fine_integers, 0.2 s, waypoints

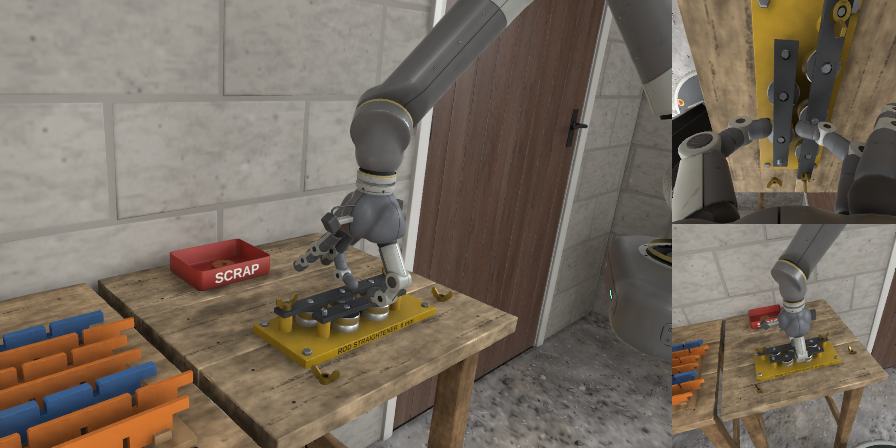R 518 92 62, 3 -1 -100, 91 -42 3, 28, tips 0 -27 158, 30 124 158, 0 25 160, -30 123 159. Base. Camera 271 875 436, 34 -89 -30, -92 -38 7
51812,9202,6182,26327,16787,282,2799,0,-2663,15770,3034,12401,15767,0,2466,16002,-3034,12299,15861,0,0,0

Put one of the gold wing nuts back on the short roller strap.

50633,7089,7425,26023,17401,231,3940,0,-3258,15770,3034,12478,15731,0,2953,16002,-3034,12506,15684,3,0,0
